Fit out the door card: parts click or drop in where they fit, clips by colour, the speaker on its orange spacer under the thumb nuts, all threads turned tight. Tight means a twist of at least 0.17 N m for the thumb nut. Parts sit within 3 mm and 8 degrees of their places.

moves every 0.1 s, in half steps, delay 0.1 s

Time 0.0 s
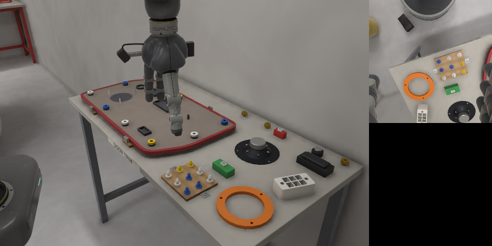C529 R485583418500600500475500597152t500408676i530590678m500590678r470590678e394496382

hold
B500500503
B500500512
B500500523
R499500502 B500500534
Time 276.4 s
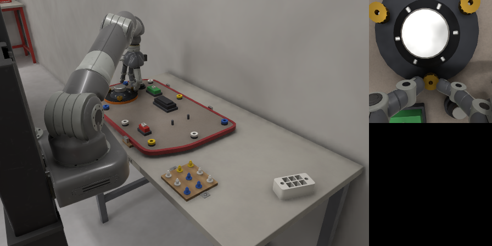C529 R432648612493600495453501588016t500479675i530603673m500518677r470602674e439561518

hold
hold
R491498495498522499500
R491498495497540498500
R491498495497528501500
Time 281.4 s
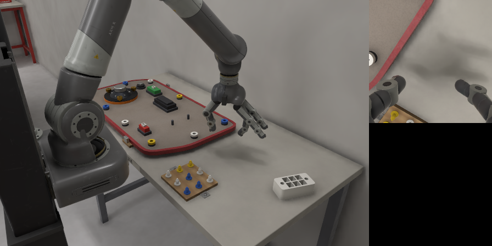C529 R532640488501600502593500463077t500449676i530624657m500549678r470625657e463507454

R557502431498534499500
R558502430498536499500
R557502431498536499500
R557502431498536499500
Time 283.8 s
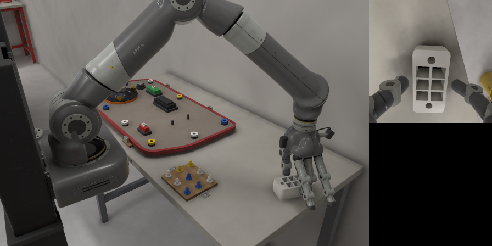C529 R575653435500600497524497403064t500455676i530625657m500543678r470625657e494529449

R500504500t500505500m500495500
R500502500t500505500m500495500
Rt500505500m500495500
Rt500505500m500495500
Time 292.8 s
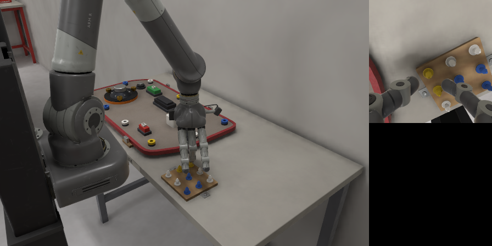C529 R498648465501600490512490401034t500470676i530624657m500527678r470625657e443500450

Rt500504500m500497500
R500510500m500496500
R500520500t500504500
R500524500t500504500m500496500
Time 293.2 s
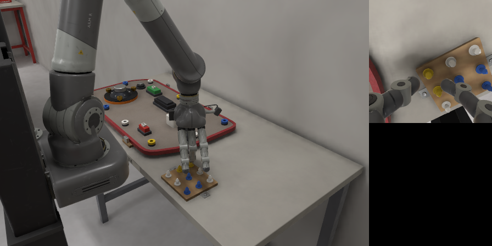C529 R498649465501599490511490401030t500472676i530624657m500525678r470625657e443500451

R500522500t500504500m500496500
R498518499t500504500m500496500
R500514500t500504500m500496500
R500510500t500504500m500496500
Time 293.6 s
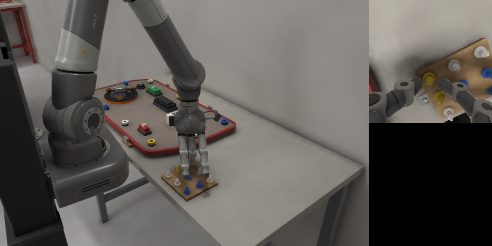C529 R498654465501599490512490401021t500477676i530624657m500521678r470625657e446502455

Rt500504500m500496500
R500502500t500504500m500496500
Rt500504500m500496500
Rt500504500m500496500
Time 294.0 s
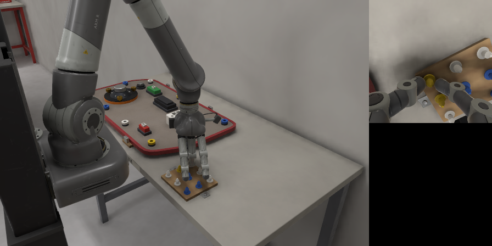C529 R498655465501599490511490401012t500481675i530624657m500516678r470625657e447503456

Rt500504500m500496500
Rt500501500m500497499r500499501
Rt500505498i500495504m500491496r500495505
Rt500508496i500493506m500485493r500493506
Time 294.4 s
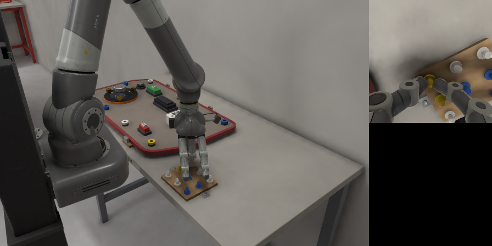C529 R498655465501599490511490401008t500483676i530624657m500515678r470625657e447503456

R500498500t500509495i500492506r500493506
R500486500t500510496i500492506m500485494r500492506
R496474502i500492506r500492506
R481468512500502500500i500492505r500492506
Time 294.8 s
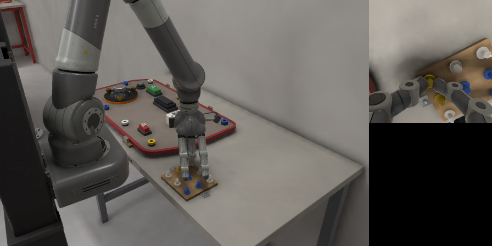C529 R498654465501599490512490401006t500484675i530616664m500513677r470617664e446502455

R466468527i500492505r500492505
R450470543i500492505r500492505
R436472551i500492505r500493504
R430476554i500492505r500493504
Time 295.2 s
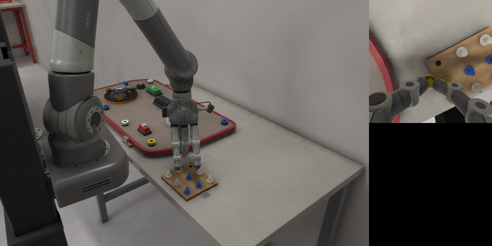C529 R491647471501599490511490401006t500484675i530606670m500513677r470607671e439499449

R429480556i500492504
R430486559
R432490555i500496502r500497501
R440494549
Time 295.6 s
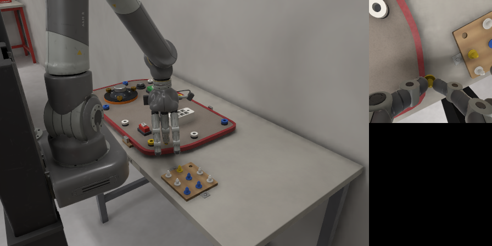C529 R476642484502599490511489401006t500484675i530597675m500513677r470600674e433497444

R450500539i500498501r500497501
R466510527r500496501
R481516517
R493512508
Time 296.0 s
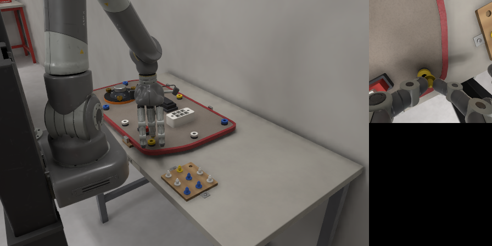C529 R464642493502599489511489401006t500484675i530595676m500513677r470596675e431498446

hold
hold
R498504499t500512496i500501499m500481492r500502500
R497510501499500497500t500519491i500503499m500471485r500503499
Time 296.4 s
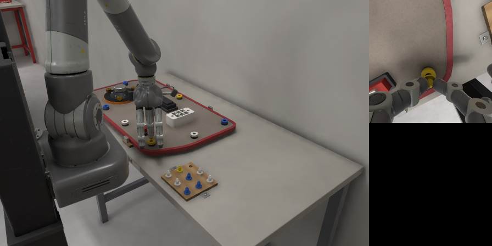C529 R463644494501599490511490401006t500484675i530594677m500513677r470594676e431498448

R499514502t500522490i500502499m500467482r500501500
R500516500t500522489i500501500
R501518498i500498500m500467482r500499501
R501518498
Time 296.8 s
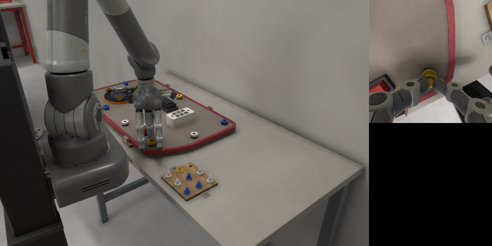C529 R463647494502599489510489401004t500485675i530597676m500513677r470596676e431499451

R500518500i500499500r500499500
R500522500
R501520498
R501516498
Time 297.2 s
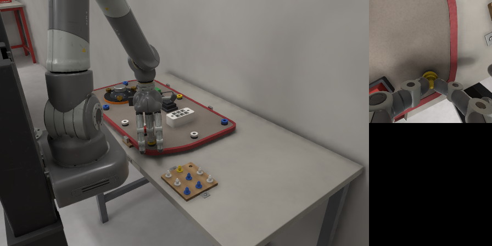C529 R463649494502599490511489401004t500487674i530595676m500514677r470595676e431499454

R499502497
R500490496
R501490498
R501492498t500519492i500499501m500469484r500499501
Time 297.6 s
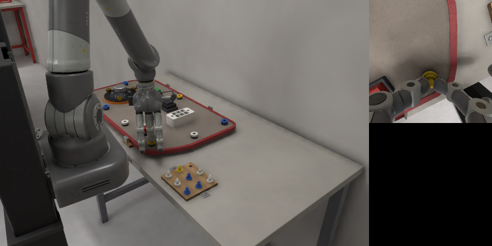C529 R463648494502599489511489401004t500486674i530595676m500513678r470595676e431499452

Rt500521489m500466481
hold
Rt500517492m500474487
R500496500t500506498m500491497r500500499
Rt500499500i500501500m500501500
Rt500498500m500502500
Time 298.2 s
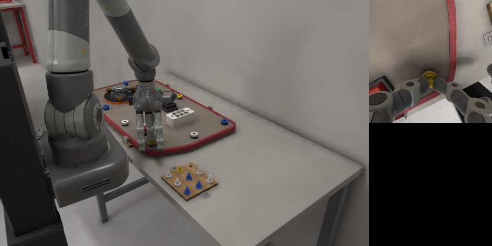C529 R463648494502599489510489401006t500485675i530594677m500514679r470594676e431499452

R500496500t500497499m500503499r500501500
R501484498t500496499m500503499
R506472494t500487500i500513492m500512499r500512494
R520470481t500489501i500516491m500511500r500517491
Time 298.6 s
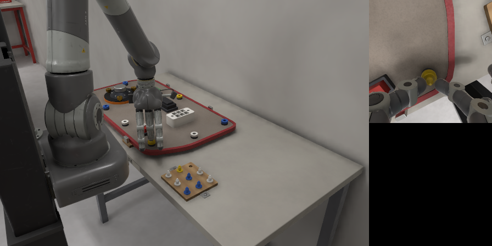C529 R463645494502599490510489401013t500481675i530596676m500517678r470595676e431498450

R538474466t500491501i500517490r500517490
R555482451i500516489r500516490
R564488440i500513490r500513490
R571492437499500502500i500510492r500510492
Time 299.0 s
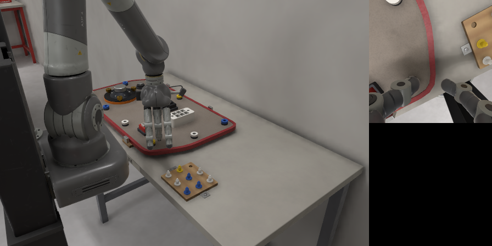C529 R473640485502599490511490401033t500471676i530616664m500527678r470617664e431497442

R572496438i500506495r500505496
R573500436
R572504435r500505496
R571508437
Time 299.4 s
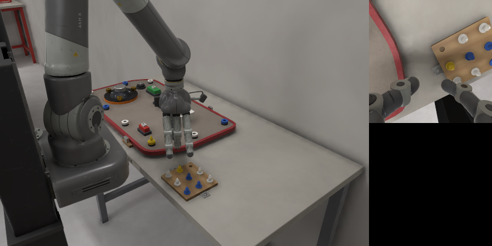C529 R489639471501600490511490401033t500471676i530625657m500527678r470623658e434497439

R570514438501498498500
R559520449r500501499
R546526459498500499500
R528528475
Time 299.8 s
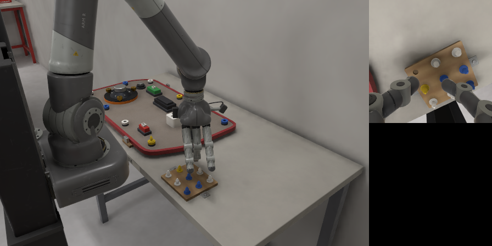C529 R503643458501600491512491401033t500470676i530625657m500527678r470623658e441498444

R514526487
R505516496
hold
hold
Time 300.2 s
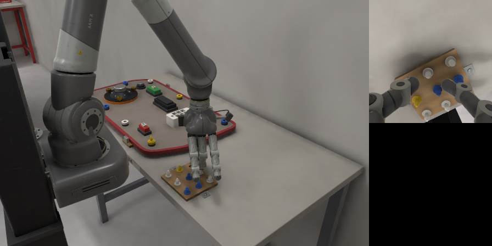C529 R506648455501600490511490401033t500470676i530625657m500527678r470623658e446500449

hold
R500510500t500504500m500496500
R501520498t500505500
R500524500m500495500
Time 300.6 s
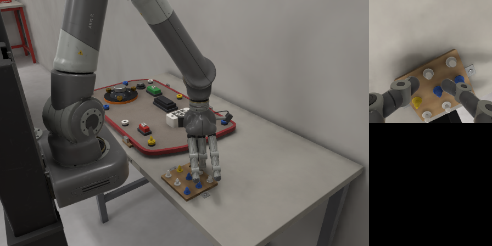C529 R506649455501599490511490401031t500472676i530625657m500526678r470623658e447501450

R500524500t500505500m500495500
R500520500t500505500m500496500
R500514500t500505500m500495500
R500508500t500505500m500495500
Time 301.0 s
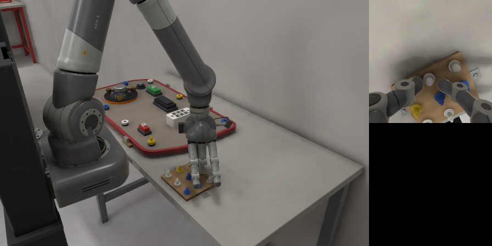C529 R506654455501599490511490401019t500478676i530625657m500520678r470623658e450503454

R500504500t500505500m500495500
Rt500505500m500495500
Rt500505500m500495500
Rt500505500m500495500
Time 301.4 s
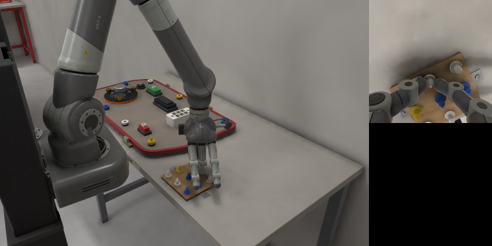C529 R506655455501599490512490401009t500483676i530625657m500515678r470623658e451503455

Rt500502499m500496498r500501499
Rt500505497i500497503m500490495r500498501
Rt500509495i500492506m500484492r500494505
Ri500491508r500492507
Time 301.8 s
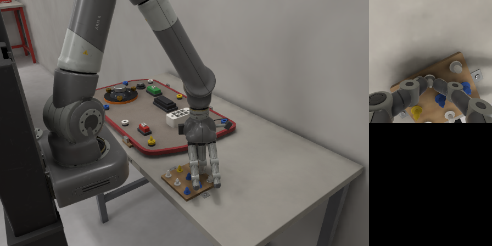C529 R506655455501599490511490401006t500484676i530623658m500514678r470620661e451503455

R500498500t500510496i500492506m500485494r500493505
R499486502i500492506r500494504
R501474507i500492506r500495503
R498468529i500492505r500493504
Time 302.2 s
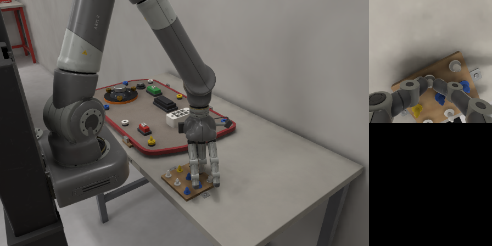C529 R506653456501600490511490401006t500484675i530612667m500513677r470610668e450503454

R497466554i500492505r500493504
R496470576i500495503r500493504
R493474588i500495503r500493504
R494478596
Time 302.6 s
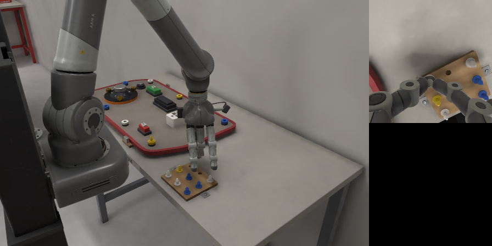C529 R505646469501599490511490401006t500484675i530604672m500513677r470603673e445501453

R494482600
R492486599
R494488596
R495494585
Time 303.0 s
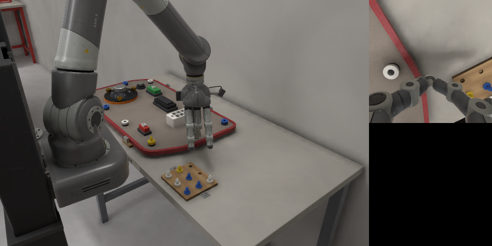C529 R504642491501599489511489401006t500484675i530601674m500513677r470599675e443503460

R494502570
R496510548
R499516527
R500512512
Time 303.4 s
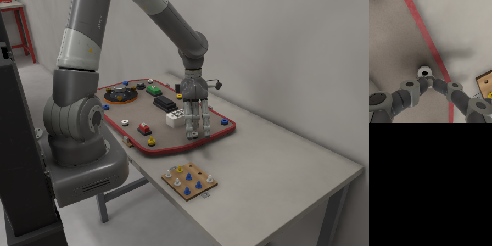C529 R503643505501599489511489401006t500484675i530601674m500513677r470599675e443507469

hold
hold
hold
R500504500498500499500t500512496m500481492
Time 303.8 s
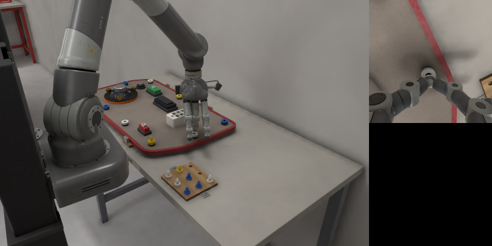C529 R503644506501599490511490401006t500484675i530601674m500513677r470599675e444508470

R499508502495500497500t500519492i500500499m500471485r500500499
R499514502t500521490m500467482
R500518500t500522489i500498501r500499500
R501518498i500495502m500466481r500497501
